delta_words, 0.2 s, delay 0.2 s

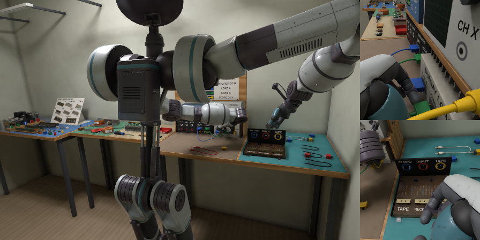R 432 341 1066, -58 81 9, 54 31 79, 11, tips 24 36 133, 26 80 135, 9 54 93. L 307 503 1521, 18 84 51, 93 3 -38, 13, tips 24 -33 135, 26 -79 138, 9 -55 79. Base. Camera 1383, -1 24 97, 100 6 0

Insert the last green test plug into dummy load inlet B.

R away 1 open 1t500500500i499500500m500500500 L down 2 away 2 cw 1 tipright 1 open 1t500502500i500498500m500500500 B500500500
